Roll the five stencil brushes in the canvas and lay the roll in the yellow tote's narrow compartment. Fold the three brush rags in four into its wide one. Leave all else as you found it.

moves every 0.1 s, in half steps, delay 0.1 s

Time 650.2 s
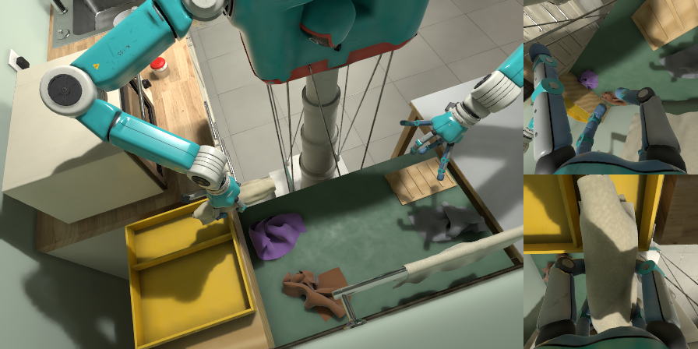C561 R449691330500600500550499587040t500469623i523500622m500523622r477500623e393602358 L579690363445582485577557528022t500518623i592500612m500483623r410500614e659629420

R453496488498498501500
R455496491
R455498491
R460498490
R476496494
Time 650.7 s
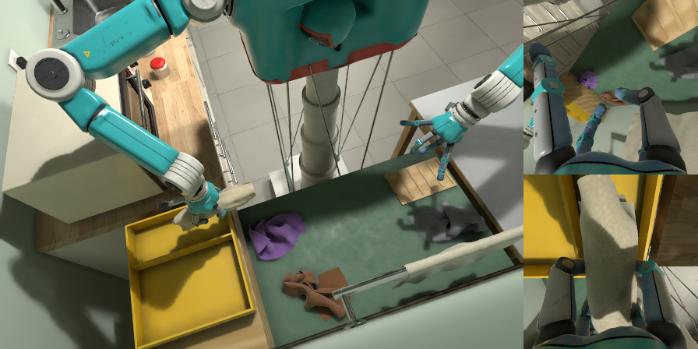C561 R437691327500600500549500587040t500469623i523500622m500523622r477500623e389596363 L579690363445582485577557528022t500518623i592500612m500483623r410500614e659629420

hold
hold
hold
hold
hold
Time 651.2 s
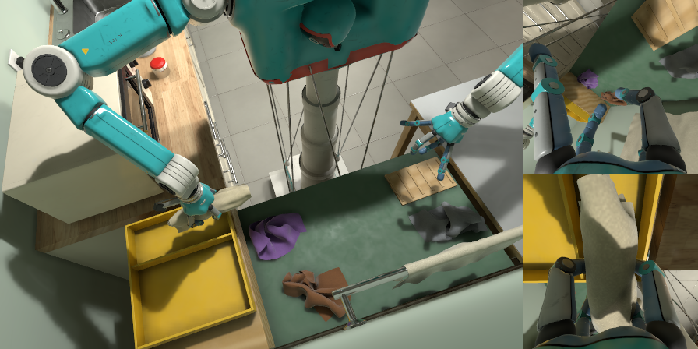C561 R436691327500600500549500587041t500469623i523500622m500523622r477500623e389596363 L579690363445582485577557528022t500518623i592500612m500483623r410500614e659629420

hold
hold
hold
hold
hold
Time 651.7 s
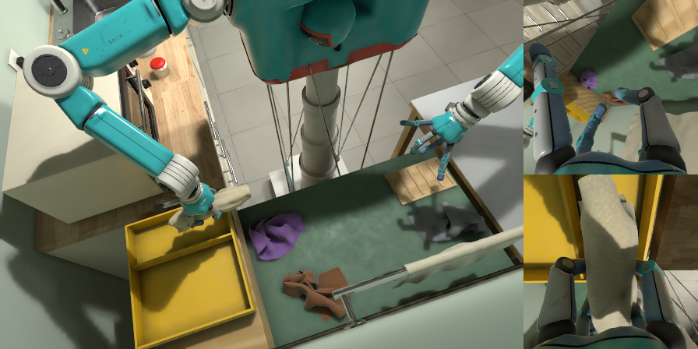C561 R436691327500600500549500587041t500469623i523500622m500523622r477500623e389596363 L579690363445582485577557528022t500518623i592500612m500483623r410500614e659629420

hold
hold
hold
hold
hold
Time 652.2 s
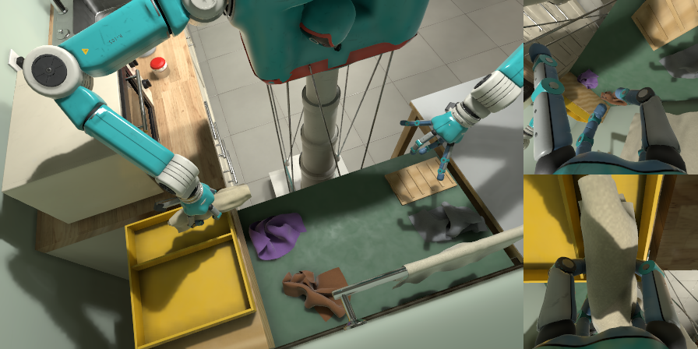C561 R436691327500600500549500587041t500469623i523500622m500523622r477500623e389596363 L579690363445582485577557528022t500518623i592500612m500483623r410500614e659629420

hold
hold
hold
hold
hold
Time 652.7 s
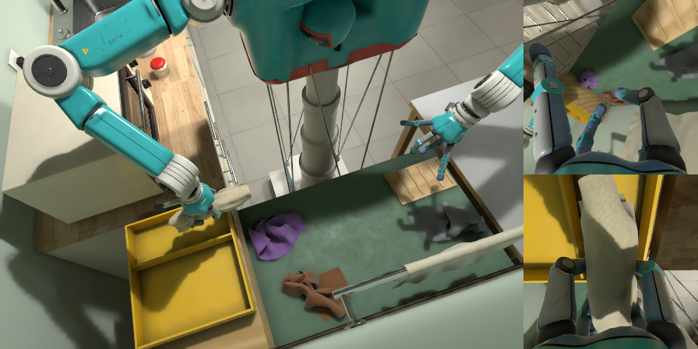C561 R436691327500600500549500587041t500469623i523500622m500523622r477500623e389596363 L579690363445582485577557528022t500518623i592500612m500483623r410500614e659629420

hold
hold
hold
hold
hold
